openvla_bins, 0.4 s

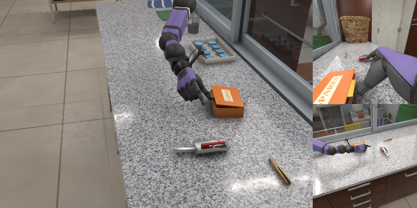R 166 -14 1125, 61 79 -6, -32 18 -93, 65, tips 14 -10 122, 16 103 119, 6 37 87, -9 32 79, -18 32 70. Base. Camera 1564, -2 -85 -52

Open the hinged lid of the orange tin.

154 88 103 129 115 138 178 128 128 128 128 128 128 128 128 128 128 128 128 128 128 128 128 128 128
